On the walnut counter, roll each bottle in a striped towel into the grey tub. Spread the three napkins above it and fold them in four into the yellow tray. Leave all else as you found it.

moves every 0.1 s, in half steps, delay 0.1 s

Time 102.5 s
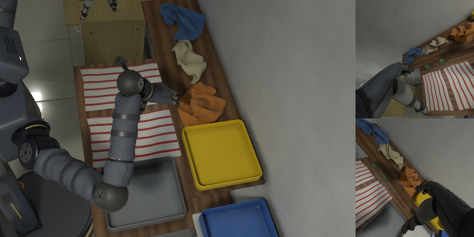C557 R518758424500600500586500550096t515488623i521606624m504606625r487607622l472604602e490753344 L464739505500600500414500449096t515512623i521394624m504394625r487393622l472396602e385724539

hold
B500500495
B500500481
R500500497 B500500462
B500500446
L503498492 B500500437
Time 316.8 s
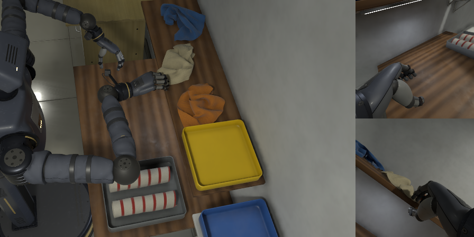C557 R524797476570564531559424526022t515531624i521567626m504569625r487568622l473563610e497781376 L468846534499591458400500502060t515491625i521416625m504415625r487414621l472413609e367789567

R502496501t501511496i500492497m500495499r500497499l500500499
R502496501t500503500i500494500m500493500r500495500l500497500
Ri500497500m500489500r500496500l500496500
Ri500497501m500496501r500496500
Rt500502501i500495500m500495500r500495500l500495500
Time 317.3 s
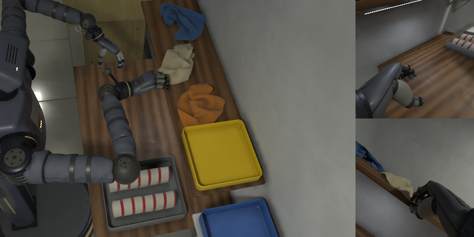C557 R524796476570565531559424526009t515537624i521561625m504561626r487562621l473560609e497781376 L468846534499591458400500502060t515491625i521416625m504415625r487414621l472413609e367789567

Rt500504500i500495500m500494499r500495500l500495500
Rt500505500i500493499m500493499r500495500l500495500
Rt500505500i500492499m500496499r500495500l500494500
Rt500505500i500495499m501498499r500495500l500495500
Rt500505500i499497499r500495500l500496500
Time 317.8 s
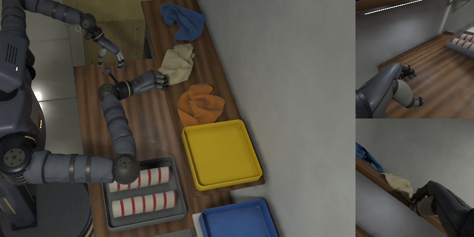C557 R524795476570564531559423526002t515541625i522559627m503559626r487555622l472552610e497781376 L468846534499591458400500502060t515491625i521416625m504415625r487414621l472413609e367789567

Rt500506499i499494498m500498499r500496500l500499500
Rt501508496i499490497m500496498r501498499l500501500
Rt501509497i499488497m500494499r501497499l500500499
Rl500499500
Rr500498499
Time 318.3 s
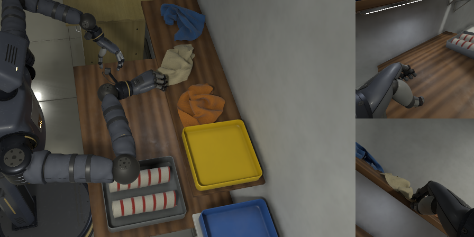C557 R524795476570564531559423526000t515545625i521558627m504556626r487552622l473550609e497780376 L468846534499591458400500502060t515491625i521416625m504415625r487414621l472413609e367789567

hold
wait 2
R502508501
R500506500
R500502500
R498498499
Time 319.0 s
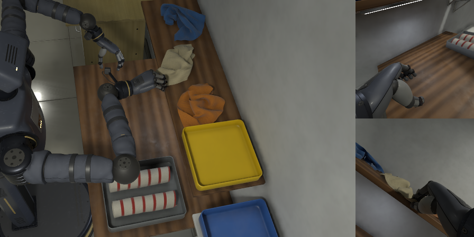C557 R524795477570564531559423526000t515545625i521558627m504556626r487551621l473549610e497780377 L468846534499591458400500502060t515491625i521416625m504415625r487414621l472413609e367789567

R496492499t501509496i500488496
R494484498t500509497i500490497e498482499
R492474497499500502500t501510496i499489496m500497498
R488468496498500506500t501511496
R485462494496500509500t501513495i499489496
